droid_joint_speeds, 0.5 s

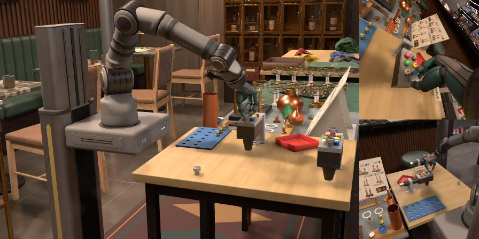R joints 47 31 45 98 17 45 -77, 517 17 141, 0 0 -100, 54 84 0, 14, tips 11 24 104, 21 50 106, 5 52 105. Torso joints 519. Base. Camera 857 -1341 488, -38 89 -25, 92 38 -3

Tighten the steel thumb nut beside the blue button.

[-1.29, -0.49, -1.15, 0.41, -0.99, -0.66, 2.63, 0.99, 0.000, 0.000, 0.000, 0.000, 0.000, 0.000, 0.000, -0.002, -0.001, 0.000, 0.000, 0.000, 0.000]
